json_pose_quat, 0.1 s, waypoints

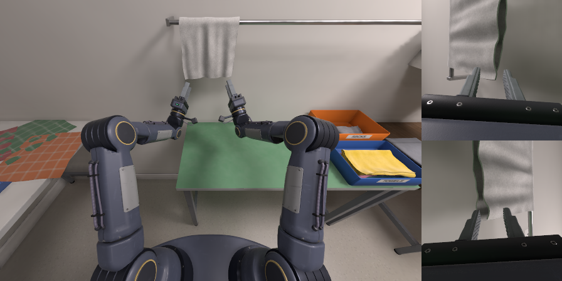R 708 -83 338, 70 32 63, -67 0 74, 39. L 707 110 326, 70 -33 63, 67 0 -74, 39. Base. Head 0 45. Camera 55 0 623, 70 0 -71, 0 -100 0
{"right": {"position": [0.708, -0.083, 0.338], "rotation": [0.590, 0.178, 0.389, 0.685], "gripper": 0.039}, "left": {"position": [0.707, 0.110, 0.326], "rotation": [0.590, -0.177, 0.391, -0.684], "gripper": 0.039}, "base": [0.000, 0.000, 0.000], "head": [0.001, 0.786]}

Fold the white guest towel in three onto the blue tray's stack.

{"right": {"position": [0.725, -0.083, 0.357], "rotation": [0.589, 0.180, 0.390, 0.685]}, "left": {"position": [0.728, 0.110, 0.345], "rotation": [0.588, -0.178, 0.392, -0.684]}, "base": [0.000, 0.001, 0.000], "head": [0.010, 0.786]}
